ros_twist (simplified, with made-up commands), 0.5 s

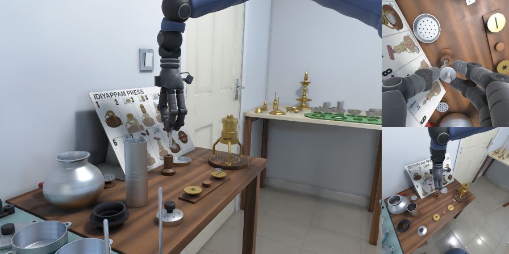R 767 -139 168, 0 1 -100, -91 41 0, 16, tips 0 -19 176, 15 21 178, -15 19 178. Base. Camera 183 575 355, 56 -80 -21, -82 -58 1

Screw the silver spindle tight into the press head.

twist: {linear: {x: -0.062, y: -0.125, z: 0.085}, angular: {x: 0.00, y: -0.01, z: 1.58}}
gripper: {position: 0.002}
thumb: {thumb_x: 0.000, thumb_y: 0.000, thumb_z: 0.000}
index: {index_x: 0.000, index_y: 0.000, index_z: 0.000}
middle: {middle_x: 0.000, middle_y: 0.000, middle_z: 0.000}
cmd_vel: {linear: {x: 0.000, y: 0.000}, angular: {z: 0.000}}
